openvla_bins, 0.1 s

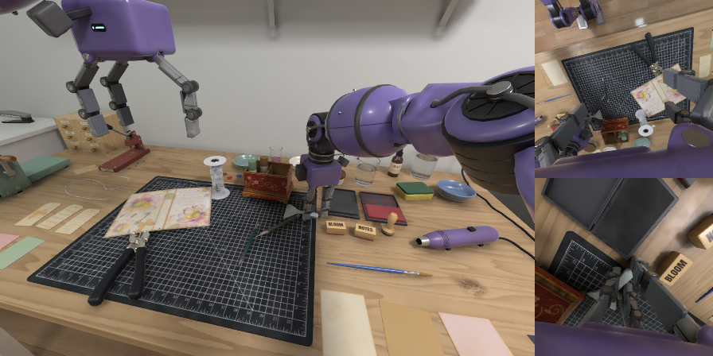R 136 93 651, 0 86 51, 22 50 -84, 13. L -180 -72 351, 0 86 51, -98 -11 18, 128. Camera 435, 0 -86 -51

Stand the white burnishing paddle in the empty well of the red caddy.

128 123 123 128 128 128 2 128 128 128 128 128 128 255
